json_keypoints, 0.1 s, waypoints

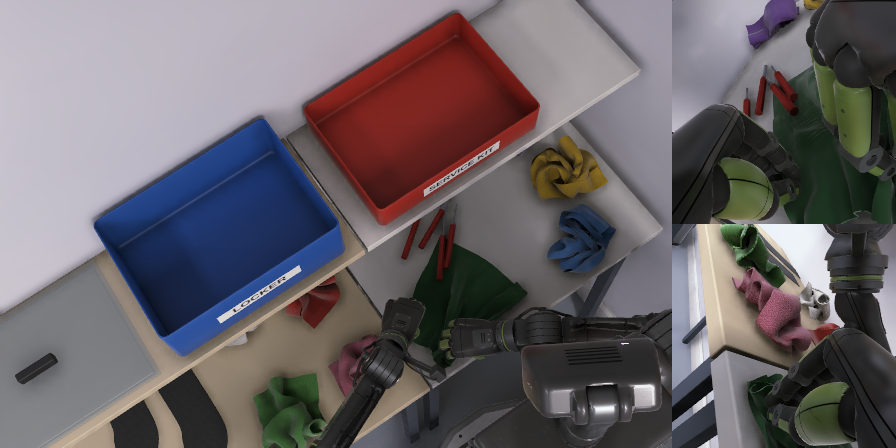R 307 16 24, 31 25 -92, 44 82 37, 0, tips 14 42 124, 22 51 126, 4 50 125, -13 48 121, -27 50 109. L 406 40 22, 15 -19 -97, -60 77 -24, 0, tips 15 -43 124, 21 -54 125, 4 -50 125, -13 -51 122, -28 -53 109. Base. Camera -57 321 1932, 36 -13 -92, -55 -83 -10
{"right": {"points": [269.8, -14.0, 134.6, 302.2, 7.4, 20.6, 311.0, 23.8, 27.9], "thumb": [14.3, 42.4, 124.2], "index": [21.5, 50.7, 125.7], "middle": [4.0, 49.5, 125.2], "ring": [-13.0, 48.0, 121.4], "little": [-27.4, 49.9, 109.4]}, "left": {"points": [387.6, 62.2, 138.3, 399.8, 47.3, 19.5, 411.7, 32.0, 24.3], "thumb": [14.9, -43.5, 124.2], "index": [21.2, -54.0, 125.3], "middle": [3.9, -50.2, 125.0], "ring": [-12.6, -50.9, 121.7], "little": [-27.9, -53.0, 109.2]}, "base": [0.0, 0.0, 0.000]}

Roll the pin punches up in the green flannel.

{"right": {"points": [270.5, -13.5, 131.2, 302.8, 7.7, 17.1, 311.7, 24.1, 24.4], "thumb": [16.2, 57.4, 118.9], "index": [20.0, 42.7, 122.4], "middle": [4.1, 45.6, 123.2], "ring": [-13.0, 47.3, 121.3], "little": [-27.1, 49.3, 109.3]}, "left": {"points": [387.8, 62.2, 136.9, 400.3, 47.5, 18.0, 412.5, 32.3, 22.9], "thumb": [15.0, -47.1, 122.7], "index": [20.9, -51.5, 124.4], "middle": [4.1, -48.2, 124.3], "ring": [-12.6, -51.1, 121.7], "little": [-27.8, -53.8, 109.2]}, "base": [0.0, 0.2, 0.000]}
